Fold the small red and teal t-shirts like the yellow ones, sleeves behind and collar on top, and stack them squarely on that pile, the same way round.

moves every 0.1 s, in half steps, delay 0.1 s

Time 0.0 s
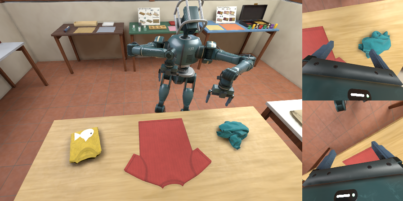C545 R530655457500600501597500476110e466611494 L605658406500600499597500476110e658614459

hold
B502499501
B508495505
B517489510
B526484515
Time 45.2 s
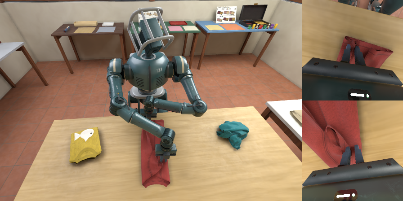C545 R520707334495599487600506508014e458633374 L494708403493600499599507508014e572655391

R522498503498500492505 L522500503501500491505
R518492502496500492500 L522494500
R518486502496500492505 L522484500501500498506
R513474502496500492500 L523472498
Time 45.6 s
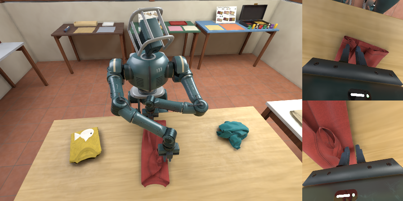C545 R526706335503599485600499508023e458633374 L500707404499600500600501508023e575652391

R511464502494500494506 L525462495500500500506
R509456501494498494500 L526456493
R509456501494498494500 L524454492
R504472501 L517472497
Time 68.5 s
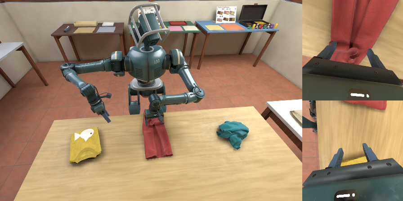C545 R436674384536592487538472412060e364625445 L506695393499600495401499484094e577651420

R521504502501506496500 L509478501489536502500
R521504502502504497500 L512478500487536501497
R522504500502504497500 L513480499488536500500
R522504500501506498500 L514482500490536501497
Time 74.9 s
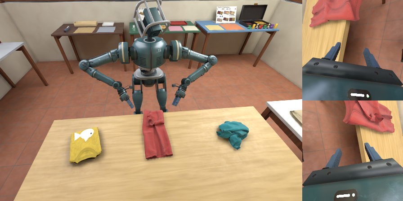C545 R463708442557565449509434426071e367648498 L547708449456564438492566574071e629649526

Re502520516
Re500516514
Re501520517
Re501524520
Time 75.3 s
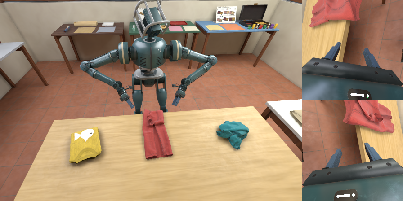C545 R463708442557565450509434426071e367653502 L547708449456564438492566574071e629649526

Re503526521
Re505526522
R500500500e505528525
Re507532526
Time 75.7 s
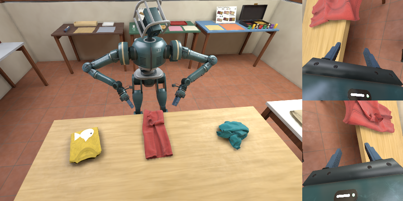C545 R464708442557565450509434426071e368659507 L547708449456564438492566574071e629649526

Re509536530
R500500500e514542533
Re517544535
Re522546536
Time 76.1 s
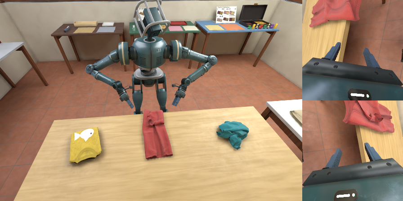C545 R463708442557564450510434426071e372667514 L547708449456564438492566574071e629649526

Re527550539
Re533554541
R499500502e540556541
Re547558541
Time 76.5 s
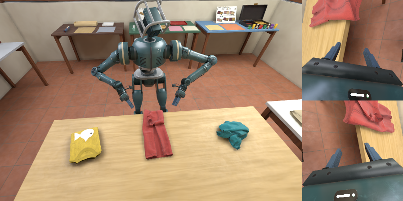C545 R463708442557564449510433426071e376676520 L547708449456564438492566574071e629649526

Re554558538
Re560556537
R500502500e559546534 L497500501497500501500
R502506501494500498500e537524531 L492504502493502500500e496522514
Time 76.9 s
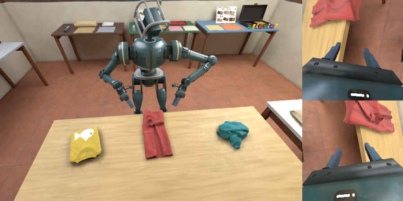C545 R463708442558564449510433426071e391690530 L547708449456564437492567574071e629649526

R504510505489500498500 L492508502490502501500e490542529
R504510505488498497500 L491508503488502500500e484556542
R504508505488498497500 L491506503487502498500e479562551
R504510505485498497500 L493508503484502499500e467570565
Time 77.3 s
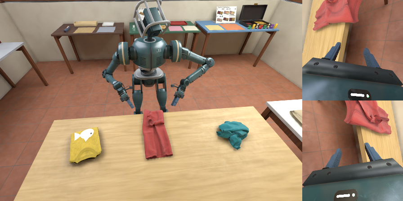C545 R464710443559558445509427432071e393690536 L545709449455558433493573568071e625660534

R509514508479498496500 L491512503478502500500e448584583
R512516510474498495503 L487516506474502500503e431588591
R515516510472498496500 L485516505471502497500e423578584
R518514509470496495500 L479514503471502497500e425564570
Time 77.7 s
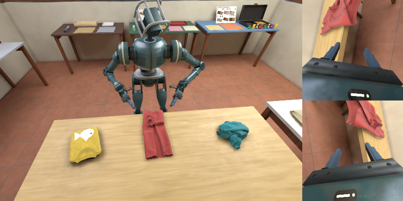C545 R467713445562545436507415447074e394688544 L542712450454545424495585553074e612678552

R519512508470496495500 L474512502469502499500e430550555
R520510506470496495500 L474510500469502499500e439538541
R523506505471496493500 L474506500469502499500e449530526
R524502504471498493500 L471502497471502497500e457528515
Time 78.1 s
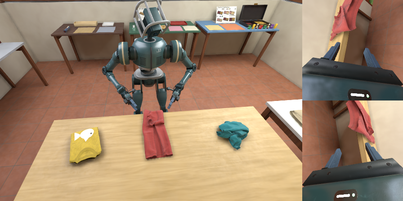C545 R471716446566527430504405468074e390686543 L537714450453527416496595532074e599687562

R531496501474500495500 L466496490473502497500
R538492496476500496500 L461490484475502498500
R546488492478500497500 L458486477478502497500
R544486491479500498500 L459486475482500498500
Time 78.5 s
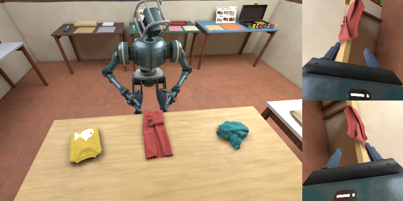C545 R479714446566511426502401486074e394690540 L529713447452511413499599513074e589694561

R527490496 L477490485488500500500
R507498500
R500500500500498500500
hold
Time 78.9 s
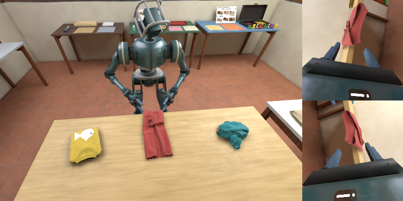C545 R483713445566507426501400491074e396692539 L526711445452507412499600508074e586696559

hold
R513500487 L493502486
R526502474 L485504468
R530502469 L481504464
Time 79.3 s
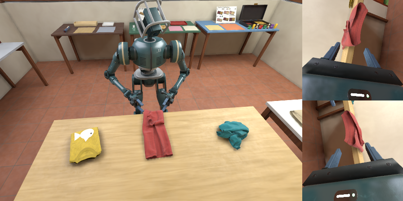C545 R485713442567507426501400491074e399695537 L524712442452507412499600508074e585698556

R526502472 L483502467
R521500475 L487500472
R519500479 L488502478
R514500485 L489500483e483510489
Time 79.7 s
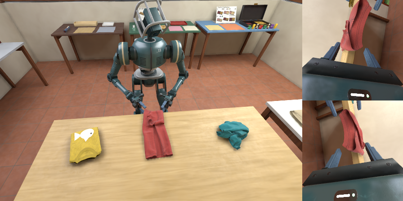C545 R491713437567507426501400491074e405699533 L521712436452507412499600508074e582701550

R508502491 L493500488
R505500496
hold
hold
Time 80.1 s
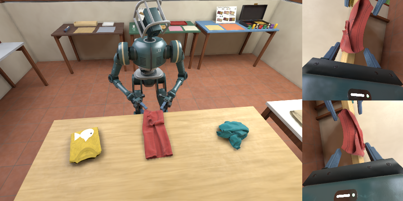C545 R492714435567507426501400491074e407700532 L520712434452507412499600508074e580702549

R497500501500500500488 L500500500500500500489
hold
R500498500
hold
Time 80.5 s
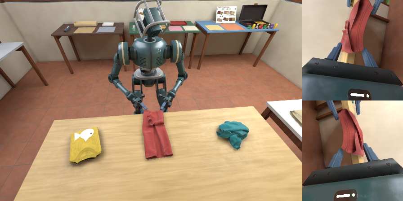C545 R492714435567507426501400491062e406700532 L520712434452507412499600508063e580702549

R500500500500500500488 L500498500500500500487
R500498500
R500496500500500500484 L500496500500500500484
R500496500 L500496500
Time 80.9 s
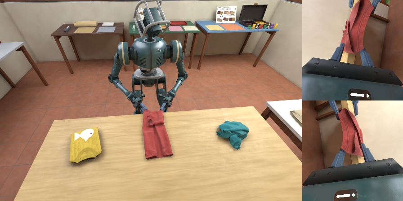C545 R492713435567507426501400491046e406700532 L520712434452507412499600508046e580702549

R500496500500500500484 L500494500500500500484
R500494500 L500494500e491500506
R500494500500500500490 L500494500500500500490
R500496500500500500490 L500494500500500500490
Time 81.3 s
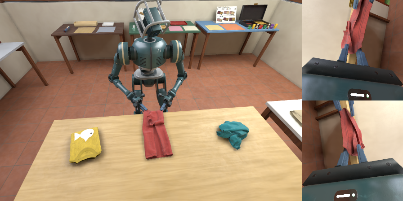C545 R492712435567507426501400491021e407700533 L520711434452507412499600509021e579702550

R500496500500500500494 L500496500500500500493
hold
hold
R500500500500500500494 L500500500500500500494
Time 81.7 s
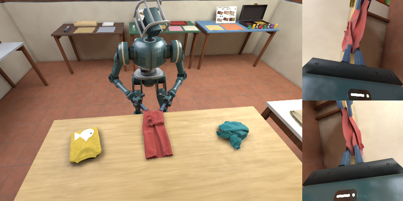C545 R492711435567507426501400491013e407700533 L520710434453507412499600509012e578702550

R500500500500500500494 L500500500500500500494
R500498500 L500500500
hold
hold
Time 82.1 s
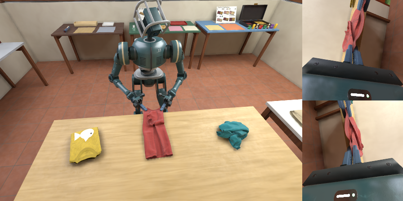C545 R492711435567507426501400491005e407700533 L520709434453507412499600508005e578702550

hold
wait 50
R502488497507506500500 L502490501507506500500
R501476491513512502500 L502476501514512500500
R499472490516506501500 L502468497516506501500
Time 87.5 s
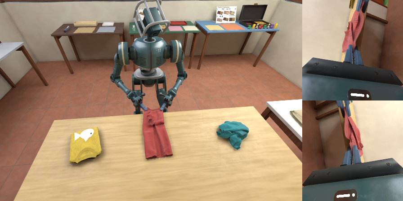C545 R492708435564511424501401487005e416702539 L520707434449511415499599514005e580702549

R499470487516498501500 L503464492516496501500
R499464483516494501500 L501464491518494502500
R500462481518494502500 L503464488518494502500
R502462482518496502500 L503462485518496502500
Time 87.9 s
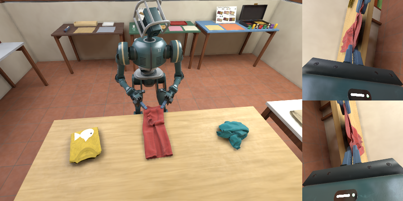C545 R492701431566521428503403474005e423705536 L521700432451522415498596526005e568705549

R502460482519498500500 L501460484518498502500
R502458479521500502500 L503458481521498502500
R502456475521500504500 L504454476522498503500
R504452472522500503500 L505452470522500503500
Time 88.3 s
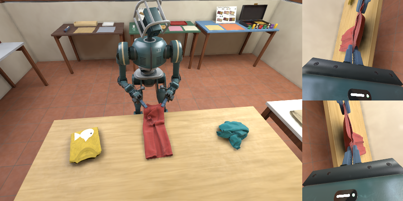C545 R492693427566531432504408462005e429707529 L521691429452532418496592539005e562707542

R503450466525500502500 L504450464522502503500
R504448462524500504500e538494391 L505448460525500502500
R506444458524500504500 L506446458525500502500
R506442458525500502500 L506444458525500502500
